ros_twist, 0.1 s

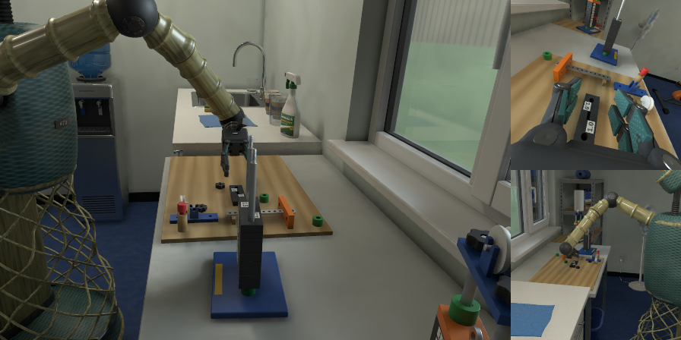R 757 50 103, 37 -82 -45, -91 -41 -1, 58. Base. Camera 1065 -972 494, -23 91 -35, 97 26 4

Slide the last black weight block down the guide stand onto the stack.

twist: {linear: {x: 0.010, y: -0.040, z: -0.110}, angular: {x: 0.00, y: 0.00, z: 0.00}}
gripper: {position: 0.058}
cmd_vel: {linear: {x: 0.000, y: 0.000}, angular: {z: 0.00}}
